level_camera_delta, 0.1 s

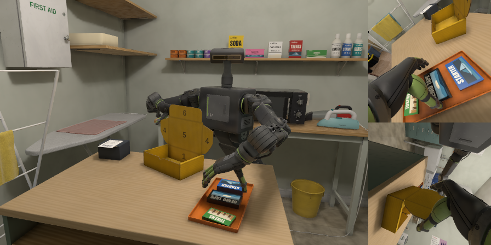R -71 282 1240, -5 48 -88, 100 2 -4, 96, tips 15 -17 120, 21 107 124, 4 112 123, -12 112 119, -28 109 99. L 143 386 769, 3 99 14, 92 3 -40, 96, tips 15 17 121, 21 -110 122, 4 -111 123, -13 -111 120, -28 -109 99. Base. Camera 445, 0 21 98, 100 -1 0

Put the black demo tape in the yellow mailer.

R500500500t500500500i500505497m500500500r500500500l500500500 L501511500500500500500t500500500i500500500m500500500r500500500l500500500 B500500500
